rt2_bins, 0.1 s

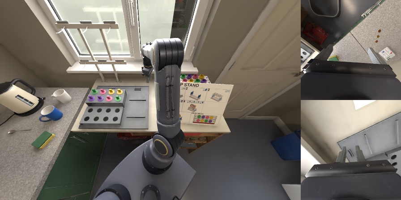R 453 -458 172, -1 0 -100, -41 91 0, 28. L 343 464 321, 0 0 -100, 0 100 0, 110. Base. Head -45 53. Camera 25 -52 689, 43 -43 -80, -70 -71 0

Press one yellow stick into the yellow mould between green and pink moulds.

0 139 143 129 129 128 133 189 128 128 128 128 128 128 0 128 128 128 128 128
